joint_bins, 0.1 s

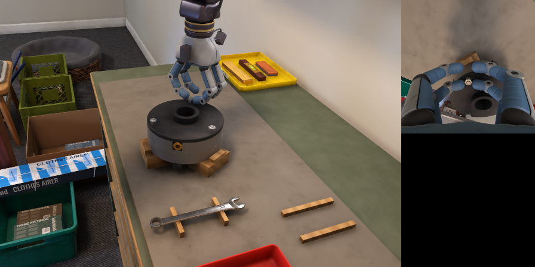R joints -27 34 83 0 64 84, 870 279 103, -1 0 -100, 53 -85 0, 13, tips 18 -15 131, 18 14 131, -18 15 131, -18 -15 131. Torso joints 293. Base. Camera 617 -377 483, 31 77 -56, 94 -35 4

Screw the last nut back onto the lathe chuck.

127 128 128 129 129 85 28 128 128 128 128 128 128 128 128 128 128 128 128 128 128 128 128
